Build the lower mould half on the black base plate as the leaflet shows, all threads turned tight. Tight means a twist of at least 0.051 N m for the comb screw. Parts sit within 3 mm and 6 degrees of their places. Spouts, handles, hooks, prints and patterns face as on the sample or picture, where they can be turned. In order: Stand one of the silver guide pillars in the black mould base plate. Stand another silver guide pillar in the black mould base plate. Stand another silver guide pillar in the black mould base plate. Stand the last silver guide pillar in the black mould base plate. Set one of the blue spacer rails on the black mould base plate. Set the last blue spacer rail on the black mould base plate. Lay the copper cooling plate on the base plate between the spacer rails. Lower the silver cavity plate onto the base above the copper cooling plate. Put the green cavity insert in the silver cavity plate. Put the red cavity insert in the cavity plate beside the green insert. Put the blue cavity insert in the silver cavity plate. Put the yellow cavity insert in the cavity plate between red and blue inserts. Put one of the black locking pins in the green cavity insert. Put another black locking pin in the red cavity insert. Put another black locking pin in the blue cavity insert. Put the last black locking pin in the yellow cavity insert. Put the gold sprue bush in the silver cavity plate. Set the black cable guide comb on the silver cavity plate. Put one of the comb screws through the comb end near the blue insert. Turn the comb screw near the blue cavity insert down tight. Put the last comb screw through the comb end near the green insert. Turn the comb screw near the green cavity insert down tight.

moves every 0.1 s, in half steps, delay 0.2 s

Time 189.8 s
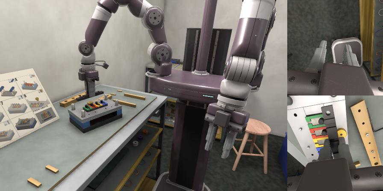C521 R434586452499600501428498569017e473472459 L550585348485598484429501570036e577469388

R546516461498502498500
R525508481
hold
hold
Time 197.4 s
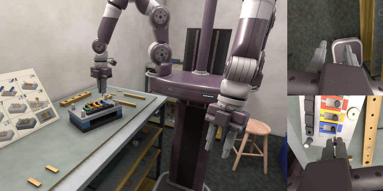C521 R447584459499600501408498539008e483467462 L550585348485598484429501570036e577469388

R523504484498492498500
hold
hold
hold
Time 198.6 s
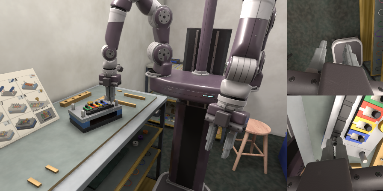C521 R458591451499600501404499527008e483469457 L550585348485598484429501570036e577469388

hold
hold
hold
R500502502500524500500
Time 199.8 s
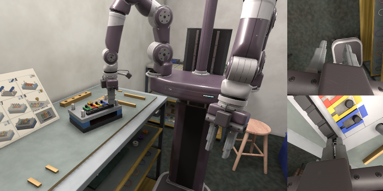C521 R458594450499600501471498596007e481471456 L550585348485598484429501570036e577469388

R498502502500600502500
R498502502498600502500
R499502504498602502500
R499502504500602502500
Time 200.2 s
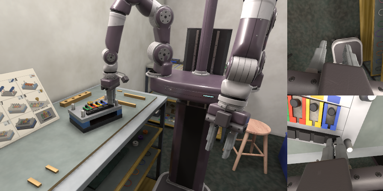C521 R458594450499600501545499589007e482472456 L550585348485598484429501570036e577469388

R499502504500600502500
R499502504500600502500
R499502504500602502500
R501502506500602502500
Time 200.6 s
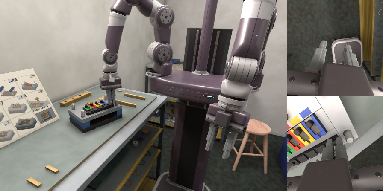C521 R458594450499600501594500533007e483472456 L550585348485598484429501570036e577469388

R501502506501600504500
R501502506501600504500
R501502506500598502500
R503502506500584500500
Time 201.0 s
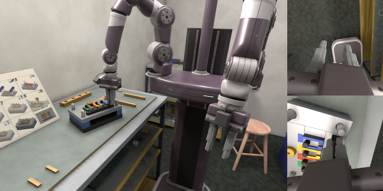C521 R457594450499600501591502459007e483472457 L550585348485598484429501570036e577469388

R503502504500566502500
R503500504500538502500
R503500504500512500500
hold
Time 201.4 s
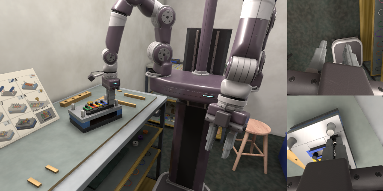C521 R457594450498600501555502416007e484472457 L550585348485598484429501570036e577469388

hold
R503500504500500500510
R503498504500496500507
R503498504502470500500
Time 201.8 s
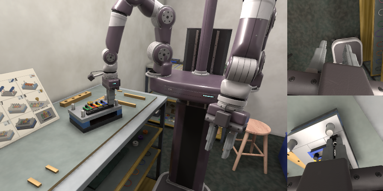C521 R457594450498600501553502415007e484472457 L550585348485598484429501570036e577469388

R502496502502440500500
R502496502500414498500
R502496502500394498500
R502498502502386498500
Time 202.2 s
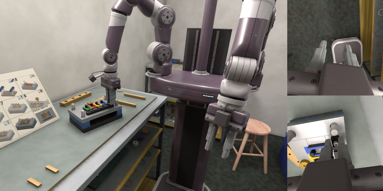C521 R458594451498600501577502436014e484472457 L550585349485598484429501570036e577469388

R502498500502384498500
R502498500500384498500
R500498502500384498500
R500500502500384500500
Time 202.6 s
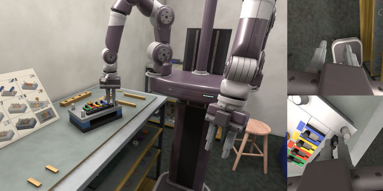C521 R458593451499600502599501517014e484472457 L550585349485598484429501570036e577469388

R502500502500384498500
R504498501502384498500
R502498502502384500500
R502498500500384498500
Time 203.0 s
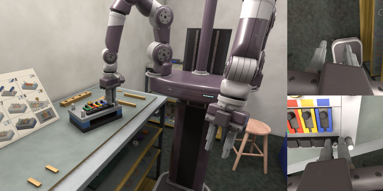C521 R458593451499600501549500587014e483471457 L550585348485598484429501570036e577469388

R502498500500384498500
R500498502502384500500
R500498502502384500500
R502498502502386498500
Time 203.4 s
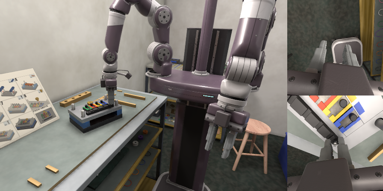C521 R458593451499600501464499593014e482471456 L550585348485598484429501570036e577469388

R502500502502386498500
R502500502500384498500
R502498500500384498500
R502498502502384500500
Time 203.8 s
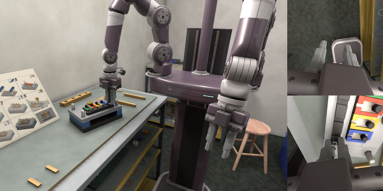C521 R457594451499600501405498532014e480471456 L550585348485598484429501570036e577469388

R502498502500384500500
R502498502500384498500
R500498502502384498500
R502498502502384500500
